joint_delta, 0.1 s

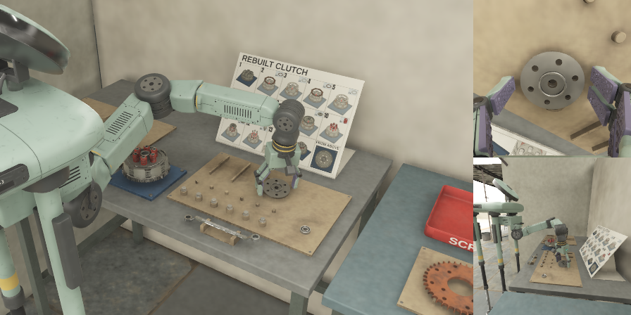R joints -16 110 92 90 79 94 57, 724 -245 22, 11 14 -98, -76 64 1, 92. Torso joints 585. Base. Camera -301 -855 856, 68 50 -53, 61 -79 3

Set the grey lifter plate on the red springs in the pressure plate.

R499502501504503498497480
